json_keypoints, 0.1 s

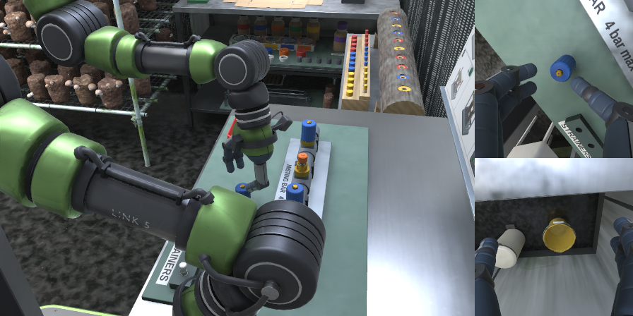R 624 -271 88, 0 0 -100, 100 0 0, 126, tips 0 -75 146, 12 74 147, -12 74 147. L 571 125 82, -24 25 -94, 65 -67 -35, 38, tips 0 28 145, 12 -27 147, -12 -27 147. Base. Camera 728 -549 617, -20 79 -58, 98 21 -4
{"right": {"points": [624.7, -271.0, 207.9, 551.3, -271.0, 88.1, 697.4, -271.0, 87.7], "thumb": [0.0, -74.9, 145.6], "index": [11.5, 73.6, 146.7], "middle": [-11.5, 73.6, 146.7]}, "left": {"points": [600.5, 95.1, 194.8, 590.3, 105.4, 72.2, 552.4, 144.4, 92.3], "thumb": [0.0, 28.0, 145.3], "index": [11.5, -27.1, 146.9], "middle": [-11.5, -27.0, 146.8]}, "base": [0.0, 0.0, 0.000]}

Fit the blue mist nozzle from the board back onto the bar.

{"right": {"points": [624.4, -271.0, 208.0, 551.1, -271.0, 88.1, 697.2, -271.0, 87.9]}, "left": {"points": [600.3, 95.2, 186.1, 590.2, 105.5, 63.5, 552.3, 144.5, 83.5], "thumb": [0.0, 28.1, 145.3], "index": [11.5, -27.3, 146.8], "middle": [-11.5, -27.1, 146.8]}, "base": [0.0, -0.1, 0.000]}
